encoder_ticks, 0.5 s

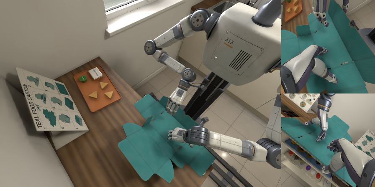R joints 20 41 -81 136 -23 -77 78, 336 -51 953, 24 16 -96, 94 19 27, 71, tips 14 2 124, 21 88 125, 4 88 125, -13 88 121, -28 90 109. L joints 40 30 -59 100 59 -84 -26, 435 89 920, -11 34 -93, -10 93 35, 96, tips 15 13 123, 21 -106 124, 2 -107 125, -12 -107 122, -28 -104 102. Torso joints 842. Base. Camera 777 65 1724, -39 -37 -84, -74 68 4
2272,2516,1128,3594,1783,1169,2937,71,14,2,124,21,88,125,4,88,125,-13,88,121,-28,90,109,2498,2386,1373,3187,2720,1095,1753,96,15,13,123,21,-106,124,2,-107,125,-12,-107,122,-28,-104,102,842,0,0,2048

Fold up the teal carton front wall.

2385,2528,1198,3535,2019,1249,2899,52,16,13,125,21,88,125,4,87,125,-13,88,121,-27,90,109,2500,2379,1363,3173,2714,1085,1755,96,15,12,123,21,-106,124,4,-115,125,-13,-107,122,-28,-104,102,841,0,0,2048
